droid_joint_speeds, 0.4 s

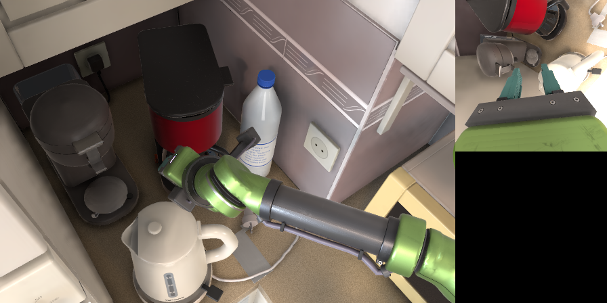R joints -14 8 17 90 -44 59 -89, 473 180 341, 64 -1 -77, -70 -42 -58, 42. Camera 135 336 944, 45 -34 -82, -57 -82 3

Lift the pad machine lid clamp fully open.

[-0.33, 0.39, 0.00, -0.06, -0.99, -0.38, -0.27, 0.55]
